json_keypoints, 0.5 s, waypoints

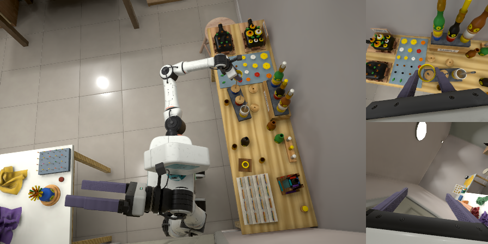R -105 -147 1023, -97 8 24, -20 36 -91, 128. L 400 591 247, 42 17 -89, 36 -93 0, 53. Base. Camera 224 -209 1694, -10 33 -94, 99 0 -10
{"right": {"points": [10.7, -157.1, 994.1, -90.8, -173.9, 1090.4, -119.8, -120.6, 955.5]}, "left": {"points": [349.5, 570.6, 353.8, 413.6, 556.8, 246.7, 386.8, 625.2, 247.1]}, "base": [0.0, 0.0, 0.000]}

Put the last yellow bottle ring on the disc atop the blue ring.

{"left": {"points": [350.6, 570.8, 264.6, 412.5, 560.2, 157.6, 389.9, 619.5, 157.4]}, "base": [-0.1, 0.0, 0.000]}
